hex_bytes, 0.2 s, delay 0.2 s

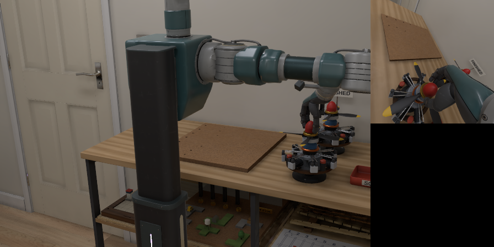R 400 513 1516, -1 100 0, -19 0 98, 44, tips 15 18 125, 23 76 125, 6 76 125, -10 40 66, -21 39 59. Base. Camera 695, -1 30 95, 100 5 0

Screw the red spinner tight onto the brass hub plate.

8017FD7FA7FD7FE3448BA800800800800800800800800800800800800800800800800800800
